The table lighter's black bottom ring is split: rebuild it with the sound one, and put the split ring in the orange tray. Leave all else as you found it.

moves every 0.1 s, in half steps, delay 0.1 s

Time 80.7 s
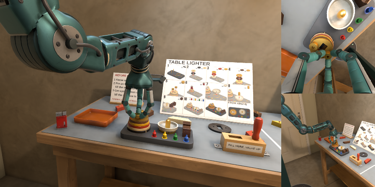C514 R503554399501600493508493401017t500483652i514508652m485509651e469498330

R498500498500380500500t500509496i489494494m511494495
R498500498500378500500t500510495i487493493m512493493
R500500498500378500500t500511495m513492493
R500500498500380500500
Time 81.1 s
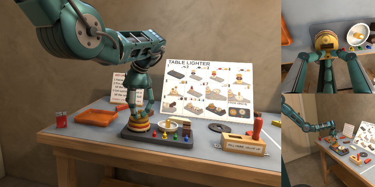C514 R503554399506600496580493440017t500483652i514508652m485508651e477491338

R500500498500380500500
R500500498500380500500
R500500498500378500500
R500498498498378498500
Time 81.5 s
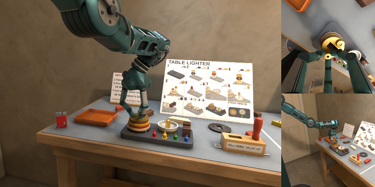C514 R503554399507600503598493520017t500483652i514508652m486508651e481479348

R500498498498380498500
R500500498498380498500
R502500498498378498500
R502498498498378498500
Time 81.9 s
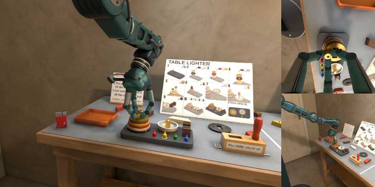C514 R503554399504600507549492587017t500483652i514508652m485508651e479472356

R502500498498378498500
R502500500498380498500
R502500500498378498500i487491492
R502500500498378498500
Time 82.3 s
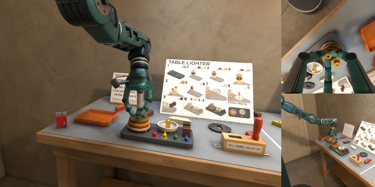C514 R503554399498600507477493597017t500483652i514508652m485508651e473479353

R502500500498378498500
R502500500500380500500
R502500500500380500500
R500500500500378500500
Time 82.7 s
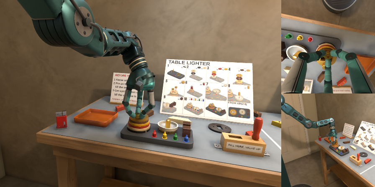C514 R503554398494600502407493537017t500483652i514508652m485508651e465493341

R500500500500380498500
R500500500500380500500
R500498500502386500500
R500498500502426500500
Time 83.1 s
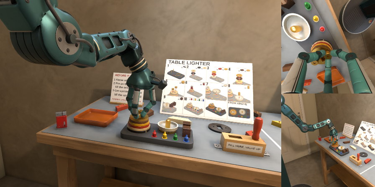C514 R503554399494600496411493454017t500483652i514508652m485509651e464499332

R500498500502470498500
Rt500509496i489493494m511494494
Rt500507497i492494496m509495496
Ri492494496
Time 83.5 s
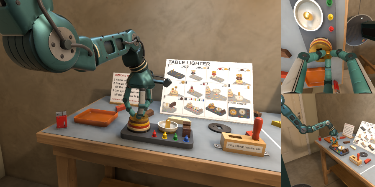C514 R503554399496600496424494435017t500483652i514508652m485509652e463500330

Ri491494495
Rt500504499i495497498m505497498
R500498500500502500500t500501500i499500500m501500500
R500496500500506500500t500499500i501500500m499500500
R500498500500508500500t500498499i501501499m499501499
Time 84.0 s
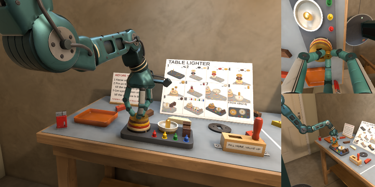C514 R503553398496600496423494437020t500482653i515509653m484509653e463500330

R500498500500532502500t500498499i502501499m499501499
R500498500498574502500t500497500i502501500m498501500
R500498500498606500500t500498500i502501500m498501500
R500498500498616498500i502501500
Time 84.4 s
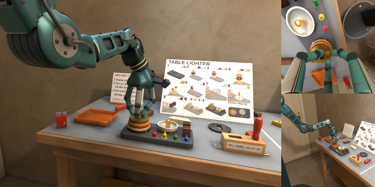C514 R503553399493600498403493477024t500479652i517510652m482510652e464497335

R500498500500618500500t500499500i502501500
R500496500500618500500
R500498500498618500500m499501501
R500498500498618500500t500499501i501501501
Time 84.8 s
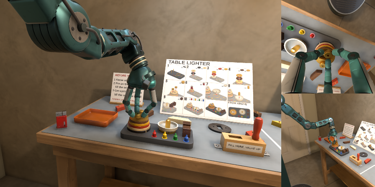C514 R503553399495600504417493556027t500478652i519511652m481511652e467489345

R500500500498620500500
R500500500500618500500
R500498500500618500500
R500498498500618502500
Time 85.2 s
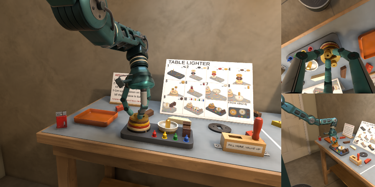C514 R503553399500600506486494599029t500477653i520512653m480511653e474477355

R500498498500618502500
R500498498500620500500
R500500500500620500500
R500500500500618502500
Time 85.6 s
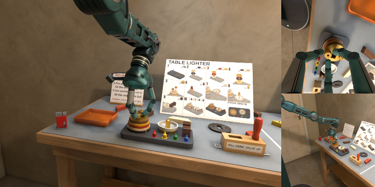C514 R503553399505600504564494577029t500477653i520512653m480511653e481471356

R502500500500618500500
R502502500502618500500
R500502500502620500500
R500504500502620500500
